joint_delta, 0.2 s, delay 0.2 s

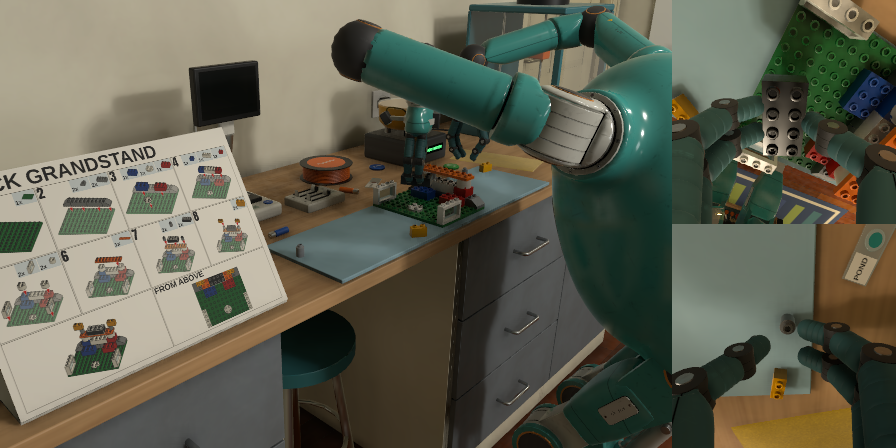R joints 128 72 -102 102 106 -75 53, 521 -216 71, -1 0 -100, 100 1 -1, 20, tips 0 -19 146, 12 18 147, -12 18 147. L joints 129 59 -90 113 -75 79 14, 451 88 100, 0 0 -100, 44 -90 0, 26, tips 0 22 145, 12 -22 146, -12 -22 146. Torso joints 377. Base. Camera -319 1129 494, 65 -67 -37, -72 -70 0

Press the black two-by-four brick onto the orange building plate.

R502501501501501499500501t500500500i500500500m500500501 L533343532385526527335485t500485495i500511496m500512496 T499 B500500500
